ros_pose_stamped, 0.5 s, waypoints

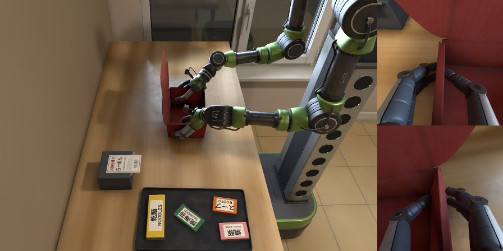R 538 -106 37, 76 1 -65, -6 -99 -9, 26, tips 0 -24 146, 12 19 147, -12 19 147. L 548 115 31, 75 1 -67, -5 -100 -7, 5, tips 0 13 144, 12 -10 146, -12 -9 145. Base. Camera 568 947 928, -6 -69 -72, -100 5 3
right_pose: {position: {x: 0.5376, y: -0.1056, z: 0.0369}, orientation: {x: -0.906, y: 0.045, z: -0.419, w: 0.028}}
right_gripper: {position: 0.0261}
right_thumb: {thumb_x: 0.0000, thumb_y: -0.0242, thumb_z: 0.1465}
right_index: {index_x: 0.0115, index_y: 0.0187, index_z: 0.1468}
right_middle: {middle_x: -0.0115, middle_y: 0.0193, middle_z: 0.1467}
left_pose: {position: {x: 0.5480, y: 0.1147, z: 0.0308}, orientation: {x: -0.912, y: 0.035, z: -0.408, w: 0.023}}
left_gripper: {position: 0.0052}
left_thumb: {thumb_x: 0.0000, thumb_y: 0.0128, thumb_z: 0.1436}
left_index: {index_x: 0.0115, index_y: -0.0102, index_z: 0.1457}
left_middle: {middle_x: -0.0115, middle_y: -0.0090, middle_z: 0.1452}
base: {forward: 0.0000, left: 0.0000, turn_left: 0.000}

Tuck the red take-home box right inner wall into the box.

right_pose: {position: {x: 0.5388, y: -0.1096, z: 0.0355}, orientation: {x: -0.897, y: 0.073, z: -0.426, w: 0.090}}
right_gripper: {position: 0.0000}
right_thumb: {thumb_x: 0.0000, thumb_y: 0.0041, thumb_z: 0.1334}
right_index: {index_x: 0.0115, index_y: -0.0026, index_z: 0.1382}
right_middle: {middle_x: -0.0115, middle_y: -0.0015, middle_z: 0.1385}
left_pose: {position: {x: 0.5467, y: 0.1139, z: 0.0227}, orientation: {x: -0.903, y: 0.038, z: -0.427, w: 0.021}}
left_gripper: {position: 0.0000}
left_thumb: {thumb_x: 0.0000, thumb_y: 0.0065, thumb_z: 0.1411}
left_index: {index_x: 0.0115, index_y: -0.0051, index_z: 0.1441}
left_middle: {middle_x: -0.0115, middle_y: -0.0036, middle_z: 0.1430}
